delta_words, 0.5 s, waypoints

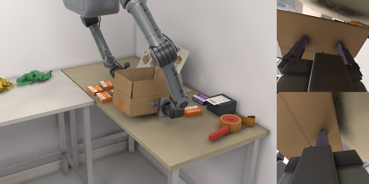R 92 875 1788, -42 27 87, -9 94 -34, 0. L -25 866 1969, 49 14 -86, 86 10 50, 94. Base. Camera 972, 0 41 91, 100 -1 0

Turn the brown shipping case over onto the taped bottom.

R left 4 down 35 away 6 tipaway 0 open 1 L right 3 down 35 near 5 tipaway 3 tipright 4 B500500500
